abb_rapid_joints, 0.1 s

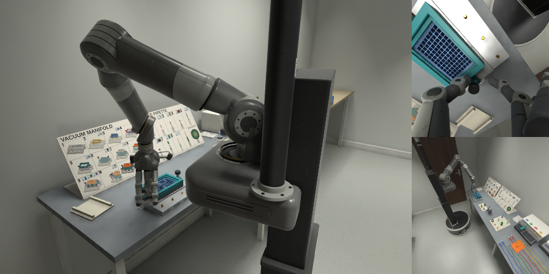R joints -30 58 -49 121 -92 -49 -3, 489 -102 889, 0 0 -100, -55 83 0, 38, tips 0 -33 177, 30 125 157, 0 28 178, -30 125 157. Torso joints 883. Base. Camera -166 668 1467, 43 -84 -34, -89 -45 -1
MoveAbsJ [-29.9,58.1,-49.5,120.9,-92.0,-48.5,-3.2], vmax, fine, tool0;
g_MoveTo 37.6;
Set_thumb [0.0,-32.8,176.5];
Set_index [30.3,124.9,156.7];
Set_middle [0.0,28.2,178.3];
Set_ring [-30.3,124.9,156.6];
Set_torso [883.0];
Set_base [0.0,0.0,0.0];

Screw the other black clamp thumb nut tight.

MoveAbsJ [-29.5,59.2,-50.0,118.6,-92.7,-50.1,-1.0], vmax, fine, tool0;
g_MoveTo 34.2;
Set_thumb [0.0,-29.4,175.2];
Set_index [30.3,124.9,156.6];
Set_middle [0.0,27.6,177.9];
Set_ring [-30.3,124.4,157.4];
Set_base [-0.4,0.0,0.0];
